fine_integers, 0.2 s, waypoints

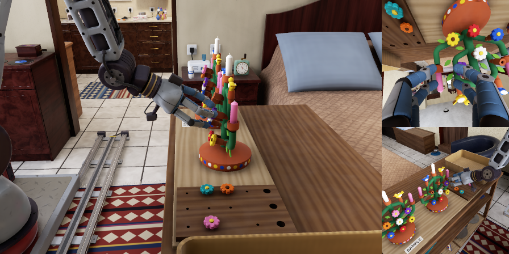R 717 296 208, 85 11 -52, -5 99 13, 31, tips 19 -24 147, 18 23 147, -18 24 147, -18 -23 147. Base. Camera 652 -433 512, 3 90 -42, 100 -4 -1
71722,29591,20756,189,21206,1666,3126,1870,-2377,14657,1842,2349,14674,-1842,2357,14674,-1842,-2331,14674,0,0,0

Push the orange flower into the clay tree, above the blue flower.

72219,27146,19717,648,22668,2722,3179,1867,-2393,14654,1842,2414,14693,-1842,2384,14669,-1842,-2359,14669,0,14,1
